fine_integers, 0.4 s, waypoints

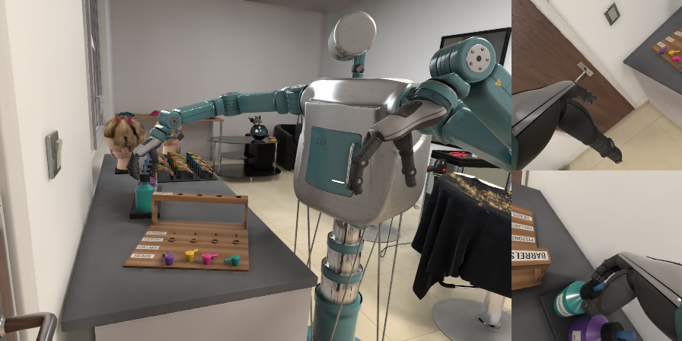R 548 -489 152, 0 0 -100, 100 6 0, 45, tips 15 17 125, 23 76 125, 6 77 126. L 438 381 339, 0 0 -100, -97 26 0, 96, tips 15 12 123, 21 -106 124, 4 -106 125. Base. Camera 928 679 476, -58 -78 -24, -81 59 6
54849,-48944,15151,-21502,-22882,45,4483,1521,1689,12473,2345,7646,12530,600,7697,12578,43808,38062,33861,-19129,24918,8,9600,1516,1197,12310,2121,-10564,12425,412,-10617,12530,0,0,0

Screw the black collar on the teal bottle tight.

54860,-48965,15277,-14409,-27912,49,3716,1521,2288,12473,2345,7146,12530,600,7097,12578,43814,38062,33866,-19131,24919,18,9600,1516,1193,12311,2122,-10561,12426,412,-10614,12531,-5,-23,-1
